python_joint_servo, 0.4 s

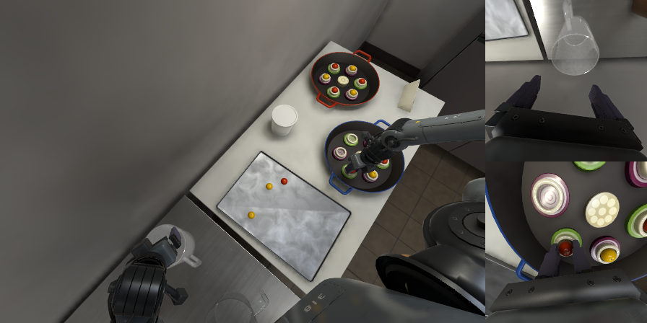R joints 42 87 -106 94 -27 -5 -62, 191 -575 1046, 0 0 -100, -42 -91 0, 27. L joints -19 -9 -7 144 -49 -105 46, 335 144 1291, 42 0 -91, 0 100 0, 94. Torso joints 786. Base. Head -35 69. Camera 206 -32 1894, 30 -21 -93, -57 -82 0
right.servo_j([0.733, 1.518, -1.842, 1.632, -0.466, -0.094, -1.077])
right.gripper.move(0.027)
left.servo_j([-0.332, -0.159, -0.124, 2.509, -0.848, -1.841, 0.810])
left.gripper.move(0.094)
torso.move(0.786)
base.move(0.000, 0.000, 0.000)
head.move(-0.612, 1.196)

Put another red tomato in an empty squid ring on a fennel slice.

right.servo_j([0.729, 1.512, -1.844, 1.627, -0.463, -0.095, -1.075])
right.gripper.move(0.034)
head.move(-0.610, 1.196)
